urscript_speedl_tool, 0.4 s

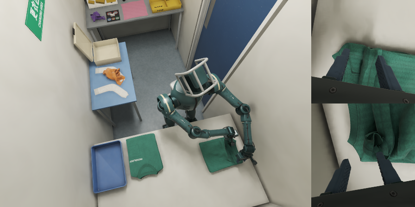R 633 1424 268, 39 92 -7, -90 36 -26, 48. L 683 1427 75, 8 93 -36, -98 0 -22, 48. Base. Camera 1505, -3 92 40, 100 3 0

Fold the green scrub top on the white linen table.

speedl(in_tool([0.007, -0.010, -0.043, 0.00, 0.00, 0.00]), a=5) # right
rq_move(144) # right
speedl(in_tool([0.016, 0.007, -0.045, 0.00, 0.00, 0.00]), a=5) # left
rq_move(144) # left
set_base([0.000, 0.000, 0.000])
